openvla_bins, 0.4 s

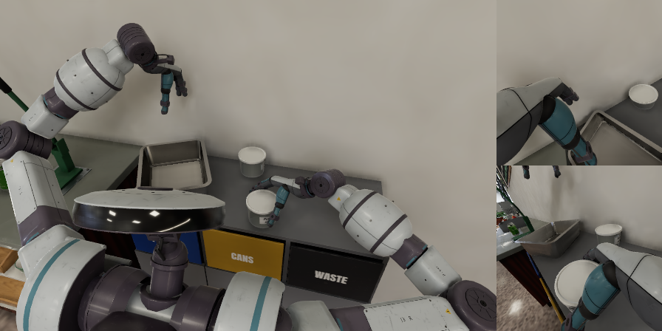R 48 142 1068, -62 74 27, -34 -56 75, 119, tips 22 -17 150, 30 138 149, 6 122 155. L -260 -228 1087, 1 79 61, -26 59 -77, 119, tips 21 14 152, 30 -130 154, 6 -130 154. Camera 1721, -1 -79 -61

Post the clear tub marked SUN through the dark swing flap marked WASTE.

128 128 128 128 128 128 198 128 147 132 128 117 132 128 124 128 128 128 128 128 128 128 255 128 128 128 128 128 128 128 128 128
